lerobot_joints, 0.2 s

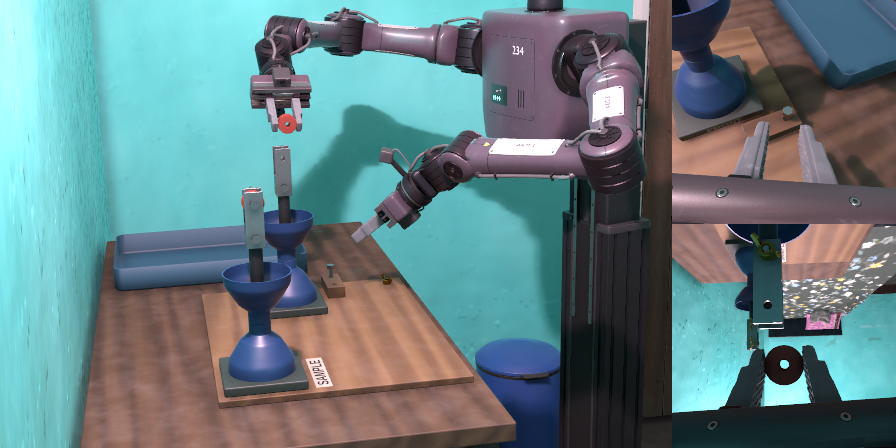R joints 99 41 -91 87 -35 28 77, 620 -2 356, 23 84 -50, -97 24 -5, 33. L joints 55 52 -79 123 -27 -34 -97, 480 12 131, 55 -54 -64, -68 -73 3, 27. Torso joints 776. Base. Camera 1333 1801 683, -39 -88 -26, -91 42 -3
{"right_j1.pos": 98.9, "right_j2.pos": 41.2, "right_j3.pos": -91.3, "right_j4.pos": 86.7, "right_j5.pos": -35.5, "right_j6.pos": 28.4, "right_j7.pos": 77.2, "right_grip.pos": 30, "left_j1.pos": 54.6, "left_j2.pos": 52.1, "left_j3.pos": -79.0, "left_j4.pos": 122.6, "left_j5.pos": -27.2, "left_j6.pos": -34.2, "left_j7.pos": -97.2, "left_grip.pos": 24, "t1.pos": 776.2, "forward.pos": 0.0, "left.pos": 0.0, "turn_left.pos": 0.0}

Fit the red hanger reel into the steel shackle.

{"right_j1.pos": 96.0, "right_j2.pos": 38.1, "right_j3.pos": -90.3, "right_j4.pos": 82.2, "right_j5.pos": -33.6, "right_j6.pos": 29.7, "right_j7.pos": 78.1, "right_grip.pos": 19, "left_j1.pos": 53.9, "left_j2.pos": 46.8, "left_j3.pos": -80.9, "left_j4.pos": 117.0, "left_j5.pos": -25.0, "left_j6.pos": -34.4, "left_j7.pos": -102.0, "left_grip.pos": 24, "t1.pos": 776.4, "forward.pos": 0.0, "left.pos": 0.2, "turn_left.pos": 0.0}
